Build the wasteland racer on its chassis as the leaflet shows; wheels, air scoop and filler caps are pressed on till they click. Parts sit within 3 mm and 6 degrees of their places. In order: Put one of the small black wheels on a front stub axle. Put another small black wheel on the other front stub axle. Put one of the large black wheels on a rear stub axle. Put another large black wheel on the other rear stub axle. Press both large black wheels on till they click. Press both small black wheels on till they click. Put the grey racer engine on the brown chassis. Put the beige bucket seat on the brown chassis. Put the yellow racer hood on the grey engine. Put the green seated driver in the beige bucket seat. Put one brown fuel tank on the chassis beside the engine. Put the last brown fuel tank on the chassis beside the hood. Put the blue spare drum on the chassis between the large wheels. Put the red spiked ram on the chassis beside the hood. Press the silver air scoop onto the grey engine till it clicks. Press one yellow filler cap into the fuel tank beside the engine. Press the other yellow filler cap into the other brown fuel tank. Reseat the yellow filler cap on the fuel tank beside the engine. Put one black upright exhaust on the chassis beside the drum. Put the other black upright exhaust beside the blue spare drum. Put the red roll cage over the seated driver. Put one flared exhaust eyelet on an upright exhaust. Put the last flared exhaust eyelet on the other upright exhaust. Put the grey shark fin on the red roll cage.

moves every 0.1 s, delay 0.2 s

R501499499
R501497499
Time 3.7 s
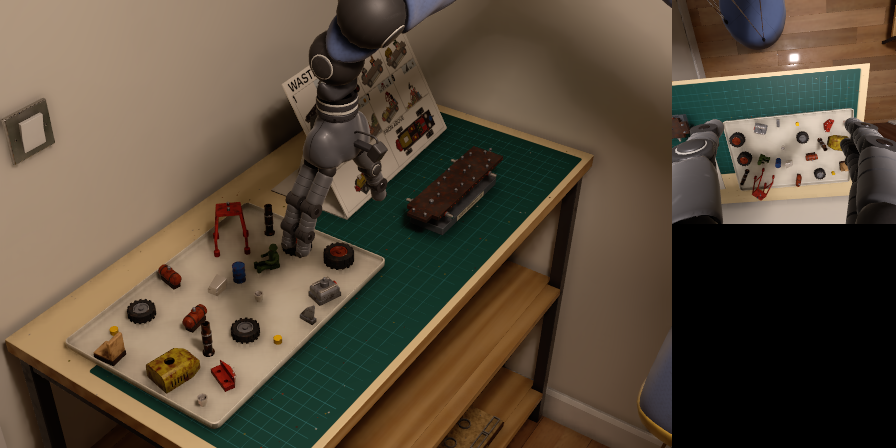C536 R495715553500600500430500429152t500408677i515590678m485590678e588605610

R501492499e499495500
R500485499e498487500
R500478498e498481500
R501474498e499479499
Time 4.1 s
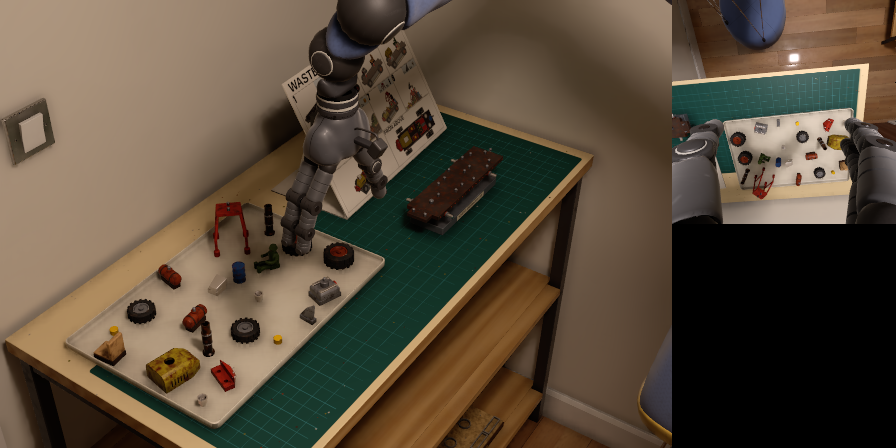C536 R495712553500600499430500429152t500408677i515590678m485590678e588602610

R501473499e500479499
R501475499e499480500
R501478499e498480500
R500478499e498480500
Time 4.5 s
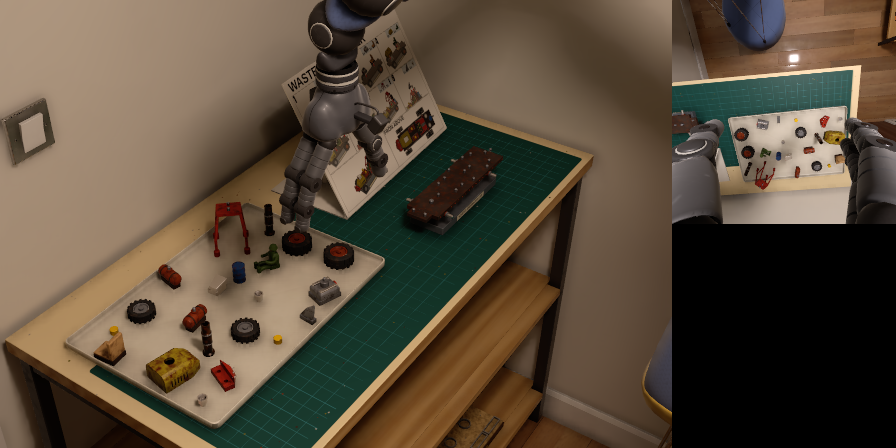C536 R495702553500600499430500429152t500408677i515590678m485590678e588595609

R500478499e498480500
R501477499e499480500
R501478499e499481500
R501479499e498482500
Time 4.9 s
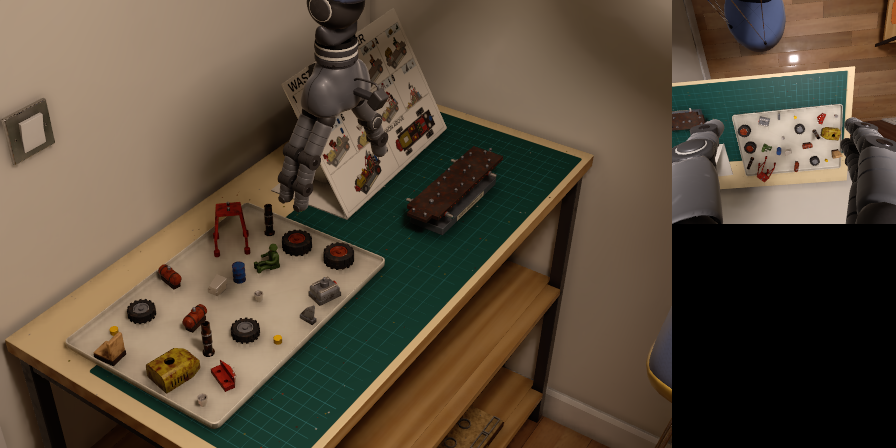C536 R495693553500600499430500429152t500408677i515590678m485590678e588585609

R500478499e498481500
R500479498e498481500
R501483498e497483501
R501490499e497490502
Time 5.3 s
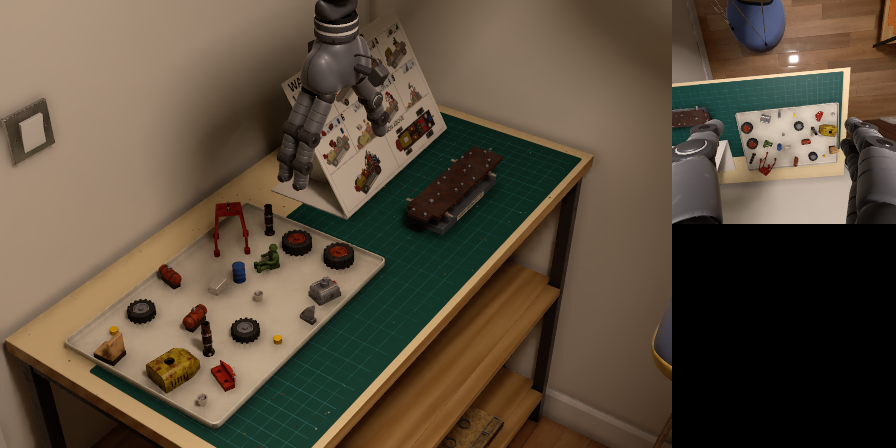C536 R495683553500600499430500429152t500408677i515590678m485590678e588574609

R501496499
hold
hold
hold
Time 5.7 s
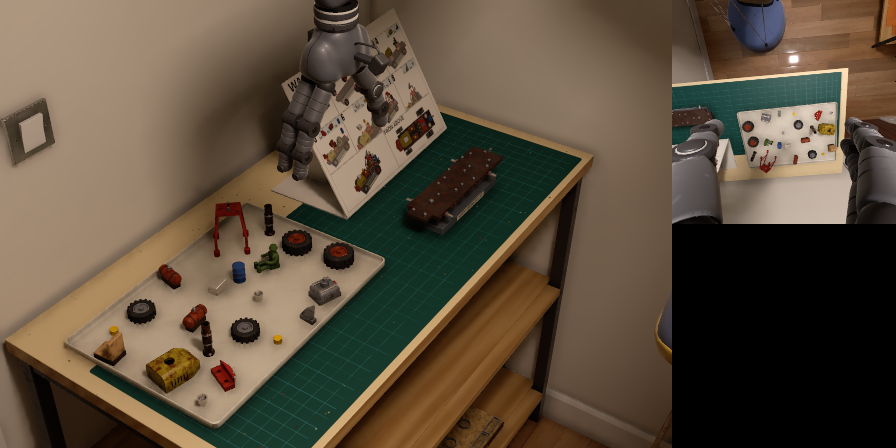C536 R495681553500600499430500429152t500408677i515590678m485590678e588571610

hold
B500501500
B500507499
B499515498
B499523496
